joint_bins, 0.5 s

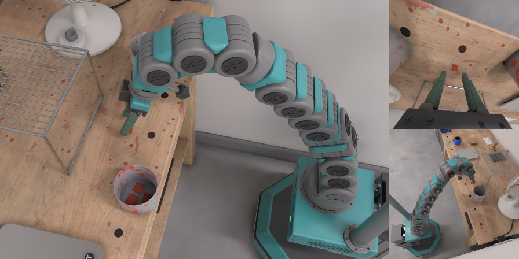R joints -1 10 -6 4 12 37 5, 627 159 916, 38 8 -92, -20 98 0, 39. Torso joints 208. Camera 367 603 1671, 11 -52 -85, -98 -22 0

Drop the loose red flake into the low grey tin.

128 127 127 132 128 125 126 124 128
